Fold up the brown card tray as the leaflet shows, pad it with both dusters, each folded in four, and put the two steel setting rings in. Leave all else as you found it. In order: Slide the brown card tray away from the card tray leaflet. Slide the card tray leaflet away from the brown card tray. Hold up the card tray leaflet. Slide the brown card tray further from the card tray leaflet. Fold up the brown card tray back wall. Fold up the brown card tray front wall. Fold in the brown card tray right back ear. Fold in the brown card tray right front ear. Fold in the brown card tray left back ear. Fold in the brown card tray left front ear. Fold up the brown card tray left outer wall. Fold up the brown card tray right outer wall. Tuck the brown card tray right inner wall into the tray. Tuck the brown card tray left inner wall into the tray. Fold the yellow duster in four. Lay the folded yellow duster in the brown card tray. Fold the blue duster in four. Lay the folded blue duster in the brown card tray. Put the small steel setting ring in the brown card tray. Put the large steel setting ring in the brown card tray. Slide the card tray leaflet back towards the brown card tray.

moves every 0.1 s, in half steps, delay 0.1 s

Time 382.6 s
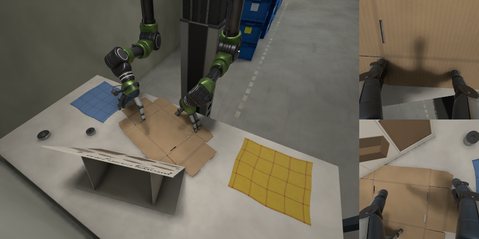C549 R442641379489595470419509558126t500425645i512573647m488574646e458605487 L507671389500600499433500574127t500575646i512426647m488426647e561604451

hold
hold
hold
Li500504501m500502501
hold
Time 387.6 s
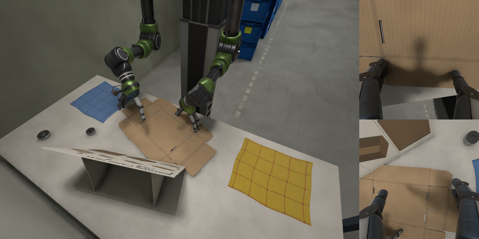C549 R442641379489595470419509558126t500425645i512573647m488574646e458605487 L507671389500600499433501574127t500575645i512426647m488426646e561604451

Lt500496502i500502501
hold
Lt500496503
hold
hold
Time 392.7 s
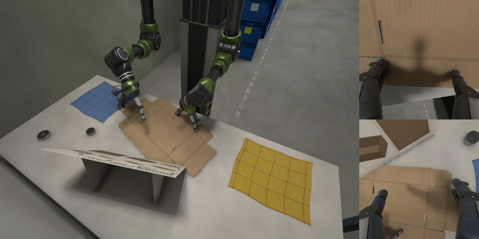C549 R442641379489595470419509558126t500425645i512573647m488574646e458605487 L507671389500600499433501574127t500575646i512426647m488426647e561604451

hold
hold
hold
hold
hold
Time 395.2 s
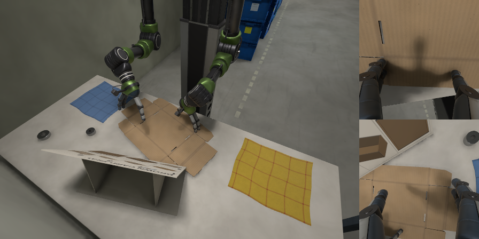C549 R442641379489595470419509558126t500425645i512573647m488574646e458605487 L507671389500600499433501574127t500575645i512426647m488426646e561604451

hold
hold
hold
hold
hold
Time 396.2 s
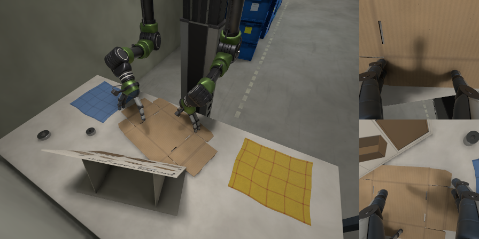C549 R442641379489595470419509558126t500425645i512573647m488574646e458605487 L507671389500600499433501574127t500575645i512426647m488425647e561604451

hold
Lm500504501
hold
hold
Lm500504501
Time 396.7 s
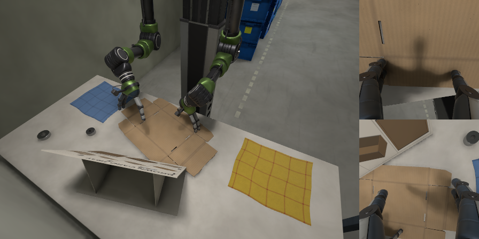C549 R442641379489595470419509558126t500425645i512573647m488574646e458605487 L507671389500600499433501574127t500575645i512426647m488426647e561604451

Lm500504501
hold
hold
hold
hold
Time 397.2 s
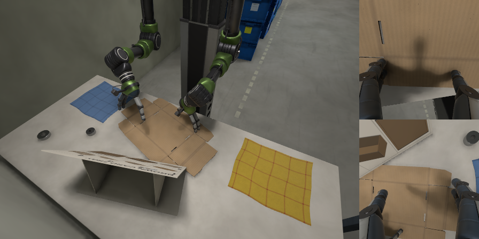C549 R442641379489595470419509558126t500425645i512573647m488574646e458605487 L507671389500600499433501574127t500575645i512426647m488427646e561604451

Li500503502
hold
hold
Li500503501m500502501
hold
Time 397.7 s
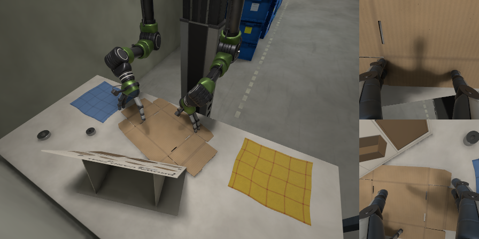C549 R442641379489595470419509558126t500425645i512573647m488574646e458605487 L507671389500600499433501574127t500575645i512426647m488427647e561604451

hold
hold
Lm500502501
hold
Lm500502501
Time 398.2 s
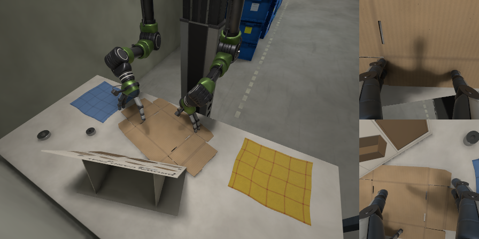C549 R442641379489595470419509558126t500425645i512573647m488574646e458605487 L507671389500600499433501574127t500575645i512426647m488426647e561604451

Lm500501501
hold
Li500503500m500502501
hold
hold
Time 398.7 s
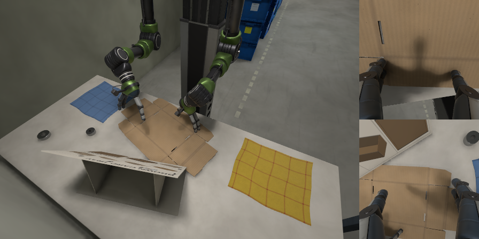C549 R442641379489595470419509558126t500425645i512573647m488574646e458605487 L507671389500600499433501574127t500575645i512426646m488425647e561604451

Li500503501
hold
Lt500496502
Lm500504501
hold
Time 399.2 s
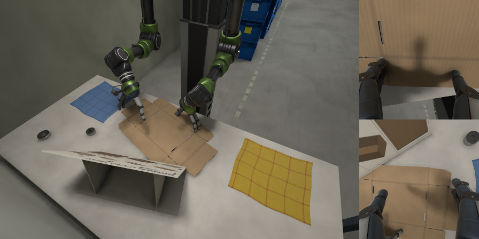C549 R442641379489595470419509558126t500425645i512573647m488574646e458605487 L507671389500600499433500574127t500575646i512427646m488425646e561604451

hold
Li500502501
hold
Li500501502
Lm500503502
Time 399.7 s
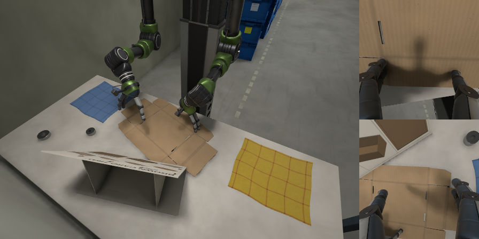C549 R442641379489595470419509558126t500425645i512573647m488574646e458605487 L507671389500600499433500574127t500575646i512427646m488426646e561604451

hold
hold
hold
Lm500503501
Li500503500
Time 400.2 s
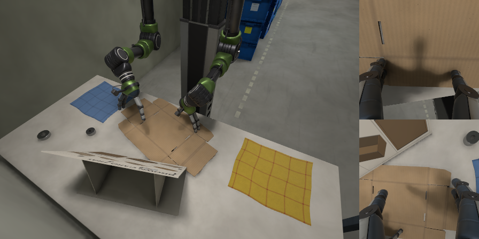C549 R442641379489595470419509558126t500425645i512573647m488574646e458605487 L507671389500600499433501574127t500575646i512425647m488426647e561604451

hold
hold
hold
hold
Lm500503501
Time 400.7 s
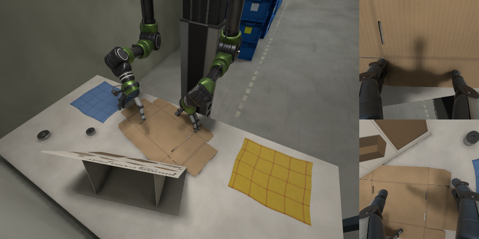C549 R442641379489595470419509558126t500425645i512573647m488574646e458605487 L507671389500600499433500574127t500575646i512426646m488426647e561604451

hold
hold
hold
hold
hold
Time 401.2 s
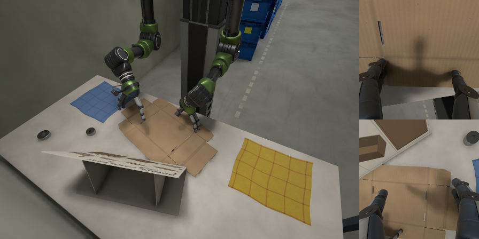C549 R442641379489595470419509558126t500425645i512573647m488574646e458605487 L507671389500600499433500574127t500575646i512426646m488426647e561604451

hold
hold
hold
hold
Lt500495501
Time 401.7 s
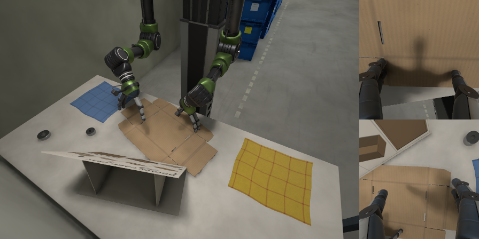C549 R442641379489595470419509558126t500425645i512573647m488574646e458605487 L507671389500600499433500574127t500575646i512426646m488426647e561604451

hold
hold
hold
hold
hold
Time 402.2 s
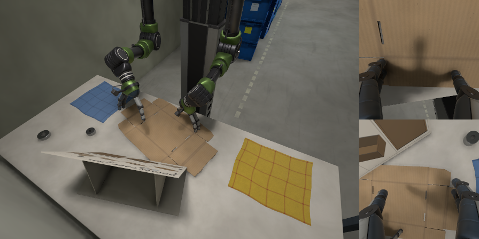C549 R442641379489595470419509558126t500425645i512573647m488574646e458605487 L507671389500600499433501574127t500575645i512426646m488426646e561604451

Lt500496502i500502501
Lt500496503i500502502
hold
hold
Lt500495502
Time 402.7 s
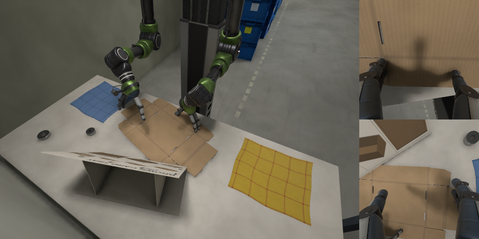C549 R442640379489595470419509558126t500425645i512573647m488574646e458605487 L507671389500600499433500574127t500575646i512426647m488426647e561604451

hold
hold
hold
Lt500496501i500503500
hold
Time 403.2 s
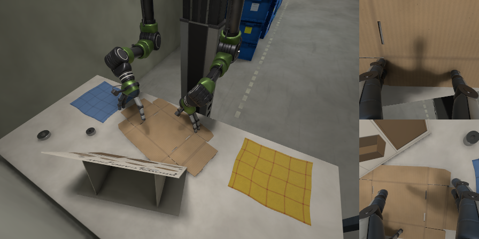C549 R442641379489595470419509558126t500425645i512573647m488574646e458605487 L507671389500600499433500574127t500575646i512425647m488426647e561604451

hold
Li500503501
hold
hold
hold
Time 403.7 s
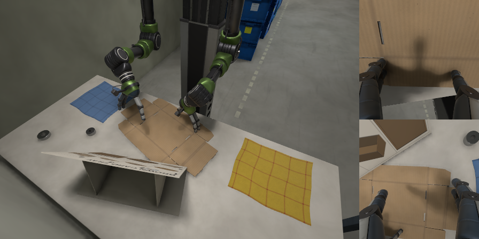C549 R442641379489595470419509558126t500425645i512573647m488574646e458605487 L507671389500600499433501574127t500575645i512426646m488426647e561604451

hold
hold
hold
hold
hold
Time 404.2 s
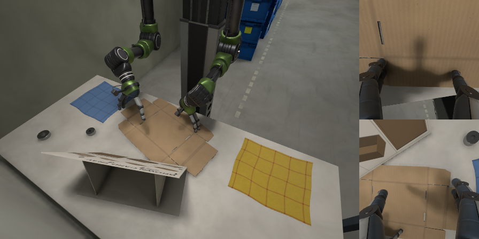C549 R442641379489595470419509558126t500425645i512573647m488574646e458605487 L507671389500600499433501574127t500575645i512426646m488426647e561604451

Lt500496502
hold
hold
hold
hold
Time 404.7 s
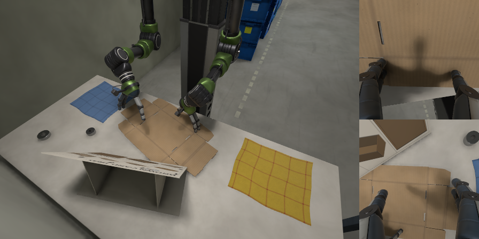C549 R442641379489595470419509558126t500425645i512573647m488574646e458605487 L507671389500600499433501574127t500575645i512426646m488426647e561604451

Lt500495502
hold
hold
hold
hold
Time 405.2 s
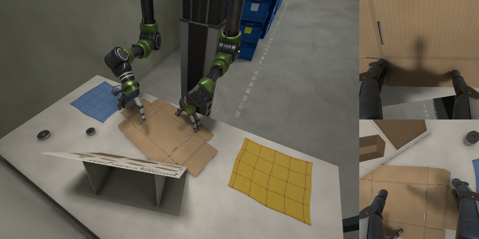C549 R442641379489595470419509558126t500425645i512573647m488574646e458605487 L507671389500600499433501574127t500575645i512426646m488426647e561604451

hold
hold
hold
hold
hold
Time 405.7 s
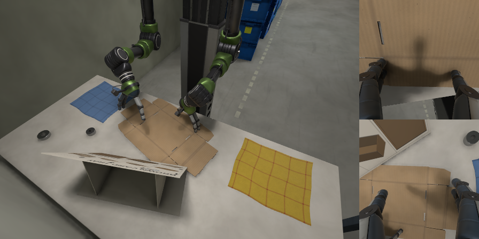C549 R442641379489595470419509558126t500425645i512573647m488574646e458605487 L507671389500600499433500574127t500575645i512426646m488426647e561604451

hold
hold
Li500502502
hold
hold
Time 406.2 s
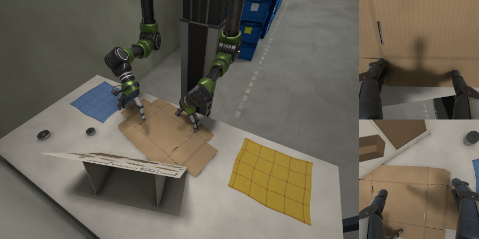C549 R442641379489595470419509558126t500425645i512573647m488574646e458605487 L507671389500600499433500574127t500575646i512426647m488426647e561604451

hold
Li500503501
Lt500496502
hold
hold
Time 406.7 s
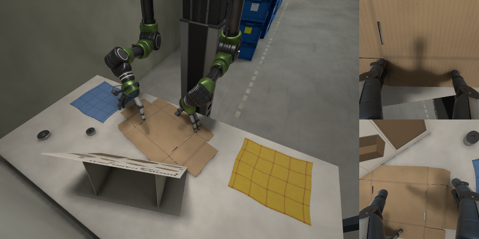C549 R442641379489595470419509558126t500425645i512573647m488574646e458605487 L507671389500600499433501574127t500575646i512426647m488426647e561604451

Li500503500m500502501
hold
hold
Li500503501
hold
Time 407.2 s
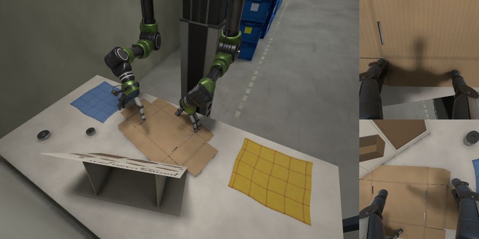C549 R442641379489595470419509558126t500425645i512573647m488574646e458605487 L507671389500600499433500574127t500575646i512426646m488426647e561604451

hold
hold
hold
hold
hold
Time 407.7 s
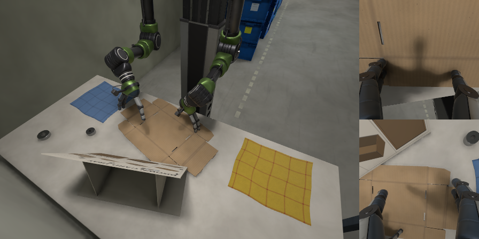C549 R442641379489595470419509558126t500425645i512573647m488574646e458605487 L507671389500600499433500574127t500575646i512426646m488426647e561604451

hold
Li500502501
Lt500495501m500503501
hold
Lm500504501
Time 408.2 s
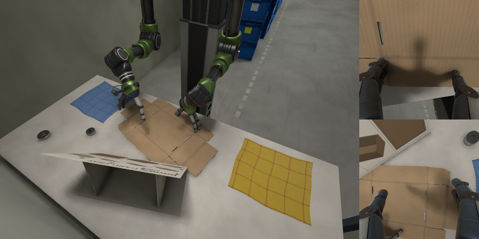C549 R442641379489595470419509558126t500425645i512573647m488574646e458605487 L507671389500600499433500574127t500575645i512426646m488425646e561604451

hold
hold
hold
hold
Lt500495503i500502502m500503502
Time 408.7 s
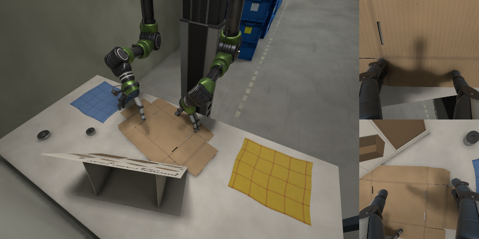C549 R442641379489595470419509558126t500425645i512573647m488574646e458605487 L507671389500600499433501574127t500575645i512426646m488426646e561604451

hold
hold
Li500503501
Lt500496502
hold
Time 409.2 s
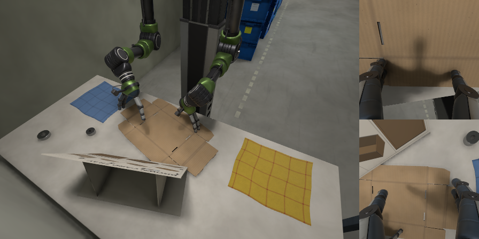C549 R442641379489595470419509558126t500425645i512573647m488574646e458605487 L507671389500600499433501574127t500575646i512426647m488426647e561604451

hold
hold
Li500503500
Lm500502500
Lt500495501
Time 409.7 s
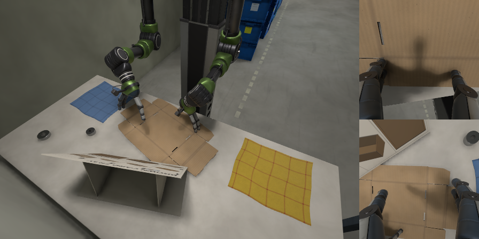C549 R442641379489595470419509558126t500425645i512573647m488574646e458605487 L507671389500600499433500574127t500575646i512426647m488426647e561604451

hold
hold
hold
hold
hold
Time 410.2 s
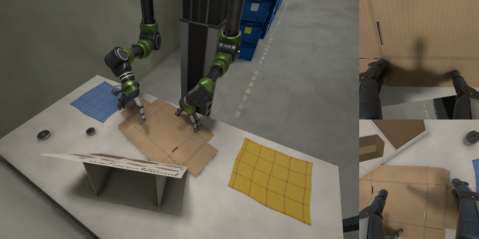C549 R442641379489595470419509558126t500425645i512573647m488574646e458605487 L507671389500600499433500574127t500575645i512426646m488426646e561604451

Lt500496502i500502502m500503502
hold
hold
hold
hold
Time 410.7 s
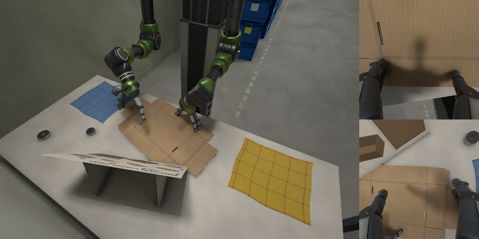C549 R442640379489595470419509558126t500425645i512573647m488574646e458605487 L507671389500600499433501574127t500575645i512426647m488426647e561604451

hold
hold
hold
Li500503500
hold
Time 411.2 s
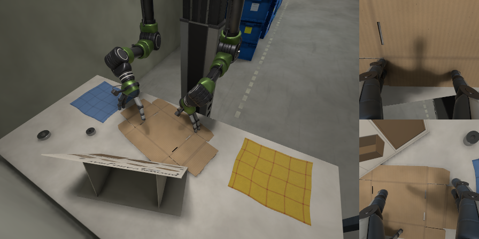C549 R442641379489595470419509558126t500425645i512573647m488574646e458605487 L507671389500600499433501574127t500575645i512426647m488426647e561604451

hold
hold
Li500502501m500504501
hold
hold
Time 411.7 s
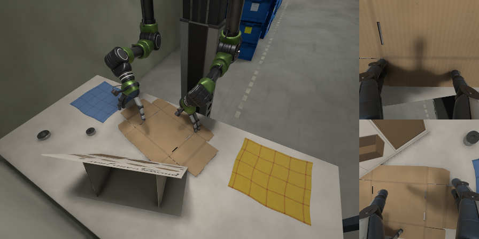C549 R442641379489595470419509558126t500425645i512573647m488574646e458605487 L507671389500600499433501574127t500575645i512427646m488426647e561604451

Lt500495502
hold
Li500501501
hold
Lm500503501
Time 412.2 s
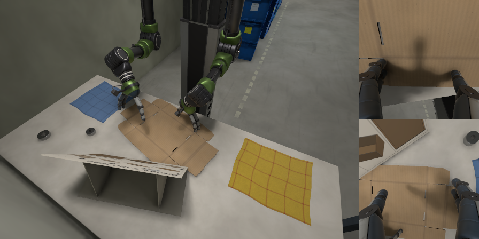C549 R442641379489595470419509558126t500425645i512573647m488574646e458605487 L507671389500600499433501574127t500575645i512426647m488426646e561604451

hold
hold
hold
Li500502501
hold
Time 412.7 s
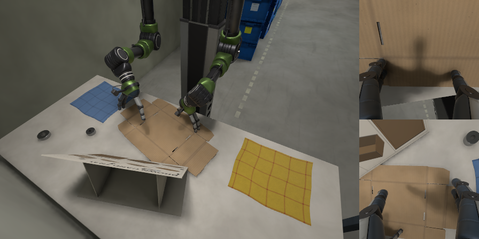C549 R442641379489595470419509558126t500425645i512573647m488574646e458605487 L507671389500600499433501574127t500575645i512426647m488426646e561604451

hold
Lm500502501
Lt500496503i500503501
hold
hold
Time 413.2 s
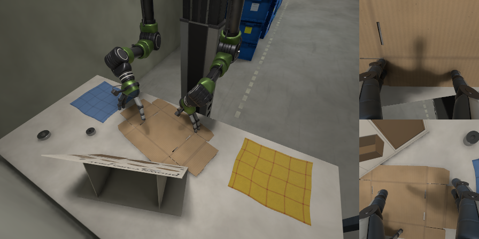C549 R442641379489595470419509558126t500425645i512573647m488574646e458605487 L507671389500600499433500574127t500575646i512426647m488426646e561604451

Lm500501501
Lt500496501
Lm500501501
hold
hold
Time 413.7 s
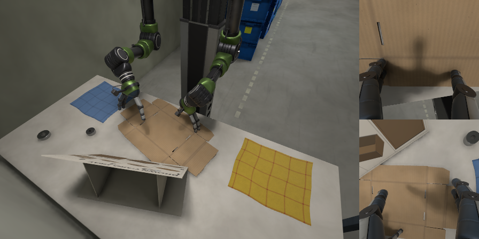C549 R442641379489595470419509558126t500425645i512573647m488574646e458605487 L507671389500600499433500574127t500575646i512426647m488425646e561604451

hold
hold
Lt500495501m500503501
hold
Lm500504501
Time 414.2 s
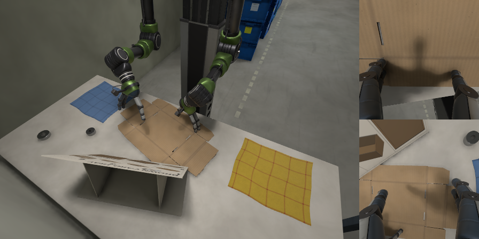C549 R442641379489595470419509558126t500425645i512573647m488574646e458605487 L507671389500600499433500574127t500575645i512426647m488425646e561604451

hold
hold
hold
hold
Lm500503501
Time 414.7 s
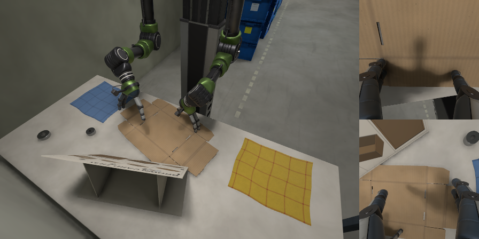C549 R442641379489595470419509558126t500425645i512573647m488574646e458605487 L507671389500600499433501574127t500575645i512426646m488426646e561604451

hold
hold
Lt500496502i500504501
Lt500496503
hold
